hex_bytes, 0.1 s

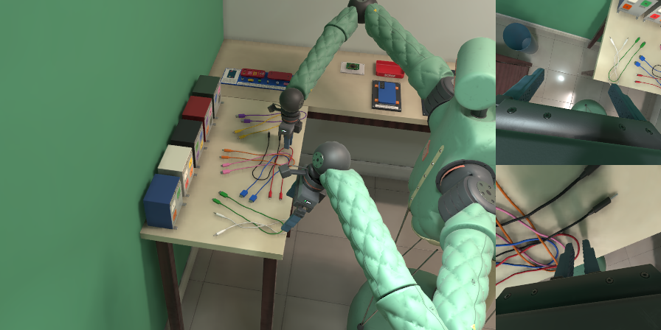R 168 1338 1561, 0 100 0, 43 0 90, 16. L 117 1025 934, -41 91 7, 16 0 99, 110. Base. Camera 1366, 1 68 73, 100 -1 0

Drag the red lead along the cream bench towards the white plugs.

8027FF8187FD8028A1DB77FF7FA801800800800000800800800
